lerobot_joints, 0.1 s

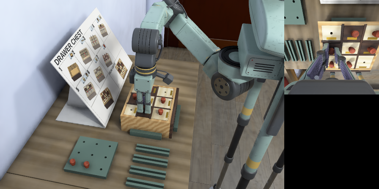R joints 43 111 -62 127 -57 97 -89, 510 154 103, 0 0 -100, 0 -100 0, 14. Torso joints 579. Base. Camera 383 802 720, 16 -74 -65, -98 -21 0
{"j1.pos": 42.9, "j2.pos": 111.2, "j3.pos": -62.3, "j4.pos": 126.8, "j5.pos": -56.5, "j6.pos": 97.4, "j7.pos": -88.6, "grip.pos": 12, "t1.pos": 579.0, "forward.pos": 0.0, "left.pos": 0.0, "turn_left.pos": 0.0}

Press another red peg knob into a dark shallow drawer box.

{"j1.pos": 42.9, "j2.pos": 111.0, "j3.pos": -62.7, "j4.pos": 127.2, "j5.pos": -57.0, "j6.pos": 97.1, "j7.pos": -88.5, "grip.pos": 6, "t1.pos": 579.0, "forward.pos": 0.0, "left.pos": -0.1, "turn_left.pos": 0.0}
